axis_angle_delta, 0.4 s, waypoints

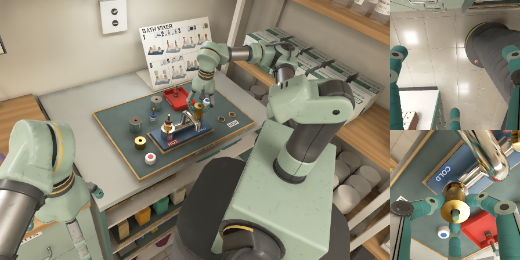R 365 -417 129, 0 0 -100, 98 -19 0, 36, tips 0 -26 146, 23 12 146, -23 13 146. L 379 247 271, 0 0 -100, 0 -100 0, 142, tips 0 82 147, 71 -41 147, -71 -41 147. Base. Camera 115 401 818, 21 -69 -69, -90 -42 14

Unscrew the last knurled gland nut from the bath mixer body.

right position: -0.1 -0.1 0.5; rotation: -0.03 0.02 1.00 2.8; gripper: 2.1; thumb: 0.0 1.4 -0.6; index: -1.8 -0.9 -0.8; middle: 1.8 -1.0 -0.8
left position: 0.0 0.0 0.0; rotation: -0.24 -0.97 -0.06 0.1
base: 0.0 0.0 0.0
